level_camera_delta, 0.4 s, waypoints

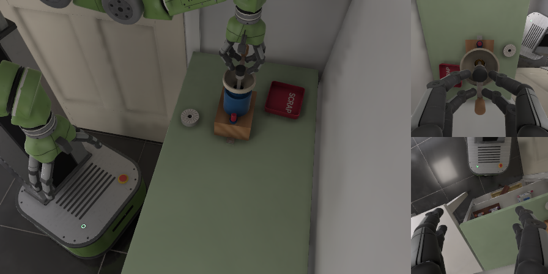R -302 682 365, 0 100 0, 53 0 85, 126, tips 18 -74 147, 18 74 147, -18 74 147, -18 -74 147. L 94 684 669, -1 100 0, -97 -1 22, 31, tips 18 23 146, 18 -23 147, -18 -12 143, -18 12 143. Base. Camera 918, 0 84 54, 100 0 0

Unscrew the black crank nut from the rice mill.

R500500500 L513500489500611501502t500502500i500499500m500489503r500511503 B500500500
